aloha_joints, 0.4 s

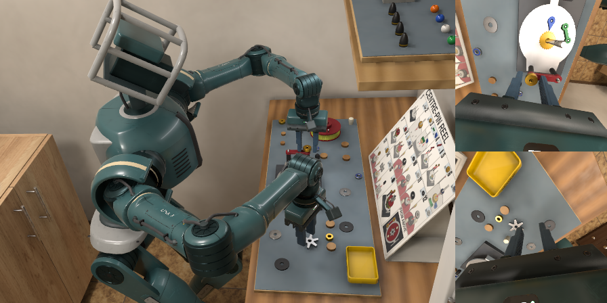R joints 108 43 -106 106 -78 83 -89, 445 -177 104, 0 0 -100, -51 -86 0, 33. L joints 90 41 -81 104 93 -99 -34, 449 163 114, -1 -1 -100, -99 12 0, 34. Torso joints 297. Base. Camera 452 -965 976, -17 78 -60, 99 13 -11
[1.568, 0.722, -1.410, 1.811, 1.617, -1.719, -0.595, 0.31, 1.885, 0.752, -1.842, 1.847, -1.369, 1.457, -1.558, 0.30, 0.297, 0.000, 0.000, 0.000]

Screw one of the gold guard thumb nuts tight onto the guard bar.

[1.598, 0.724, -1.439, 1.812, 1.634, -1.706, 0.293, 0.31, 1.901, 0.750, -1.855, 1.846, -1.357, 1.452, -1.561, 0.30, 0.295, 0.000, 0.000, 0.000]
